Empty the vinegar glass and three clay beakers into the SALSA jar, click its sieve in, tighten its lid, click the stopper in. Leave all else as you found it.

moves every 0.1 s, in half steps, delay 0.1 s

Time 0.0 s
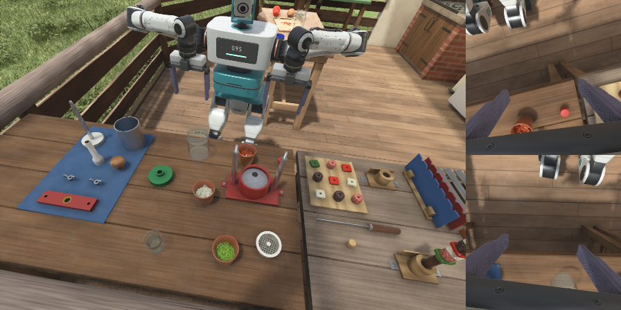C548 R468628453500600500597500475128e411573501 L561625429500600500597500475128e626570466

hold
R500496500 L500496500
R500488500e500488500 L500488500e500488500
R500476500e500474500 L500476500e500474500
R500466500e500464500 L500466500e500464500
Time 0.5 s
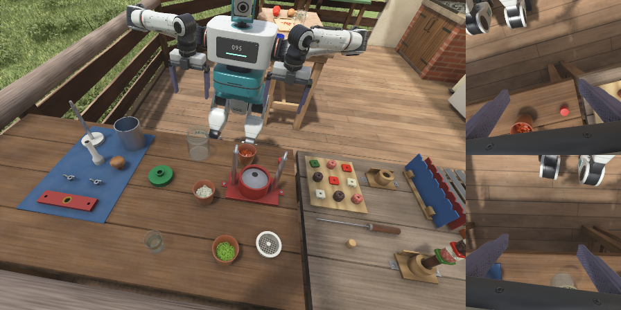C548 R468625453500600500597500475128e412570501 L561622429500600500597500475128e626567466

R500456500e500460500 L500456500e500460500
R500448500e502456499 L500448500e498456501
R500452500e502456499 L500454500e498458501
R500460500e500460500 L500460500e500460500
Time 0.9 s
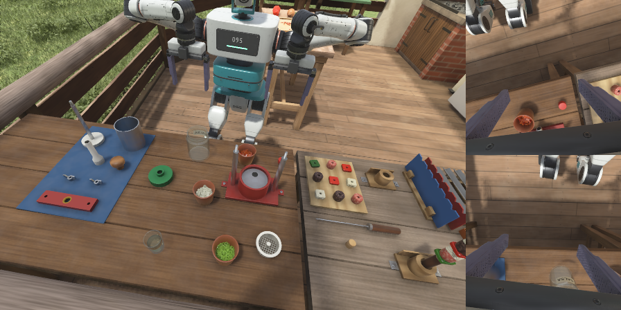C548 R468616453500600500597500475128e412563501 L561612429500600500597500475128e626560466

R500462500e500460500 L500462500e500460500
R500462500e500460500 L500460500e500460500
R500460500e500460500 L500458500e500460500
R500462500e500462500 L500462500e500462500
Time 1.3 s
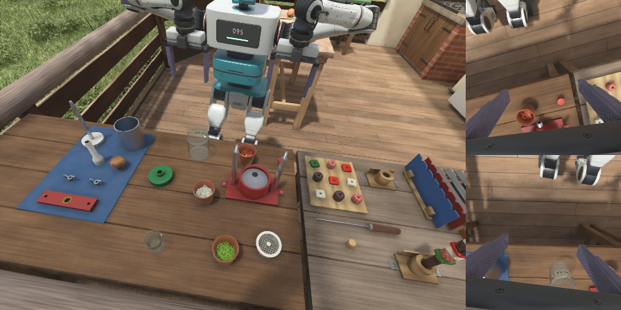C548 R468607453500600500597500475128e412553501 L561603429500600500597500475128e626551466

R500462500e500462500 L500464500e500462500
R500462500e500462500 L500462500e500462500
R500464500e500462500 L500464500e500462500
R500462500e500462500 L500462500e500462500
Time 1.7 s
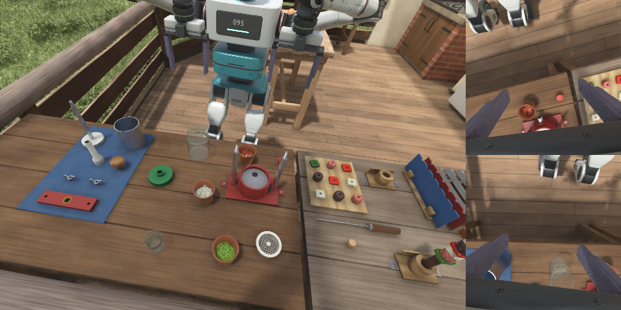C548 R468597453500600500597500475128e412543501 L561594429500600500597500475128e626540466

R500464500e500462500 L500462500e500462500
R500462500e500462500 L500462500e500462500
R500464500e500464500 L500464500e500462500
R500464500e500464500 L500466500e500464500
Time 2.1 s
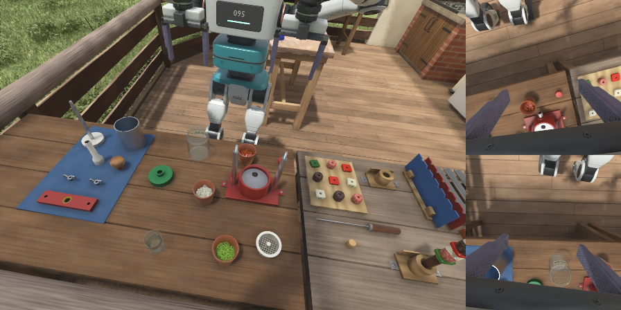C548 R468590453500600500597500475128e412536501 L561586429500600500597500475128e626534466

R500472500e497466499 L500472500e502466499
R500482500e497474499 L500482500e502474499
hold
hold
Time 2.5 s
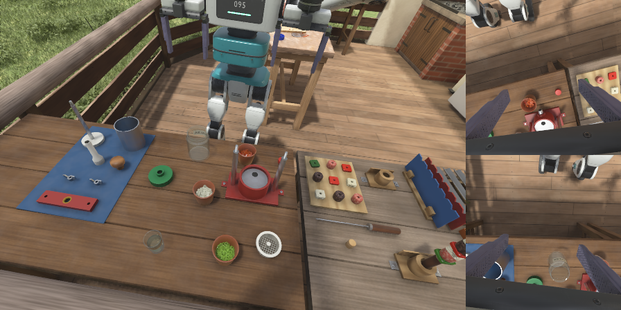C548 R468585453500600500597500475128e411529501 L561581429500600500597500475128e626526466

hold
hold
hold
L500498500 B500500501
B503500506
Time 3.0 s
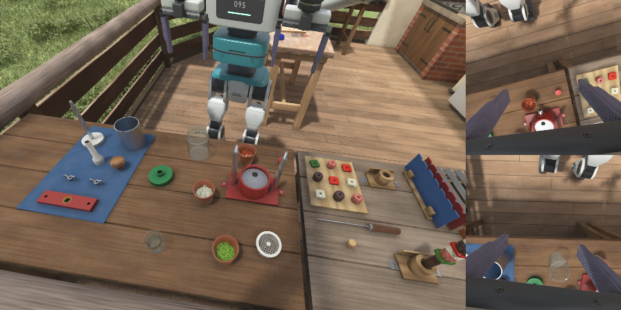C548 R468585453500600500597500475128e411529501 L561581429500600500597500475128e626527466

B509500515
B515500526
R501500496 L501502497 B520501537
B525501546
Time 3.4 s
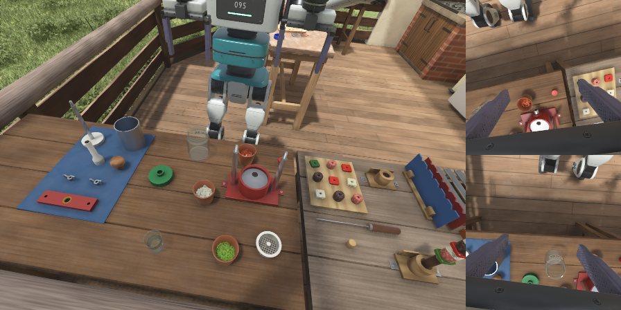C548 R472585445500600500598500480128e414529487 L567581427500600500598500480128e631527468

R504500499 B529501554
L502500499 B533502561
B536503567
B539503571
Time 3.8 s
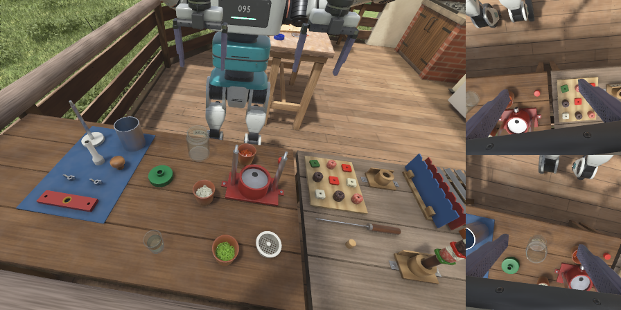C548 R486585427500600500600500495128e421529462 L583581424500600500600500495128e638527473

B541502574
B542503577
L500500500 B542503578
B541503576
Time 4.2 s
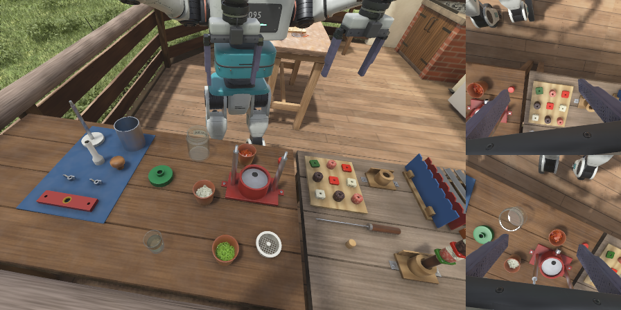C548 R516585400500600500598500521128e448529413 L610581422500600500598500521128e652527486

B540503574
B538503570
B535502565
B531502559
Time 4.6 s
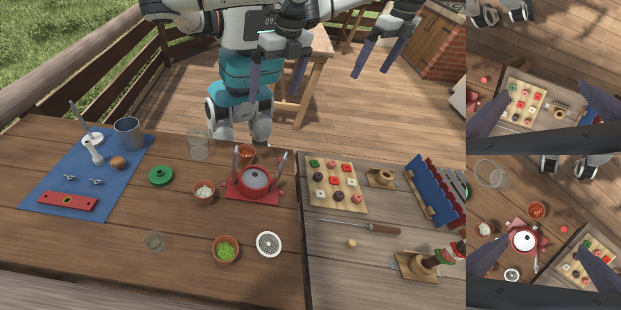C548 R543585386500600500591500540128e469529389 L631581427500600500591500540128e659527496

B528501551
B523501543
B518501534
B513500524
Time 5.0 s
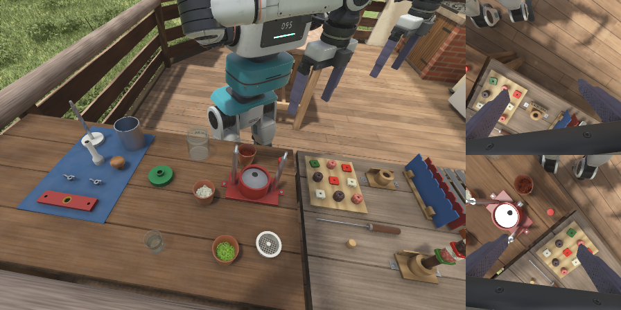C548 R569585378500600500583500556128e498529367 L649581434500600500583500556128e664527507

R496498501 L498498501 B507500513
L497498497 B502500503
B500500494
B499500487
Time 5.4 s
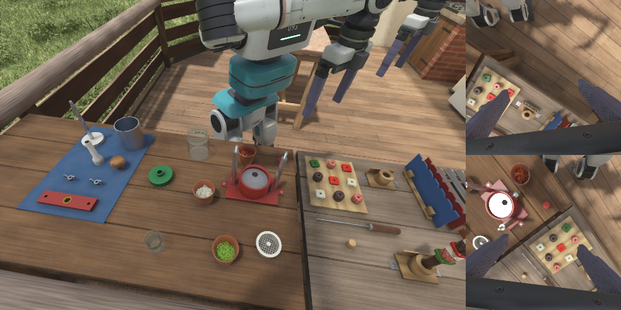C548 R574585377500600500581500559128e501529365 L652581435500600500581500559128e664527508

B499500480
B500500473
R497500499 L499500498 B500500466
B499500459
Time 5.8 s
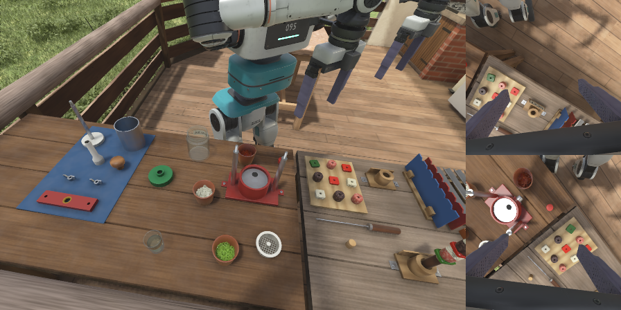C548 R566585375500600500585500553128e490529369 L648581427500600500585500553128e666527497

B499500453
L498500501 B499500447
B499500442
B499500437
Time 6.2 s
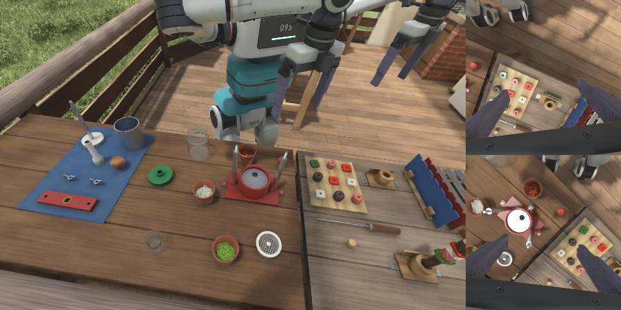C548 R552585373500600500591500541128e477529375 L639581413500600500591500541128e666527482

R498500501 B498500432
B498500428
B498500426
L499500498 B498500423
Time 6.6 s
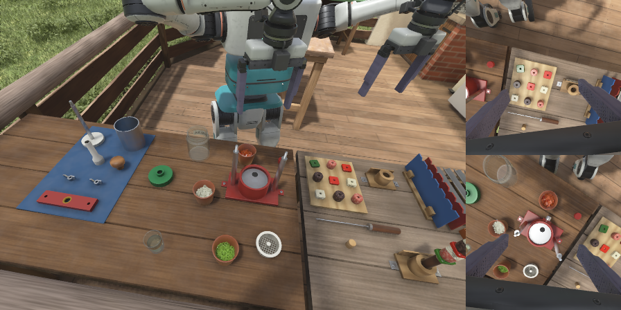C548 R528585373500600500598500521128e456529391 L622581394500600500598500521128e663527456

B498500421
B499500419
B499500419
B498500419
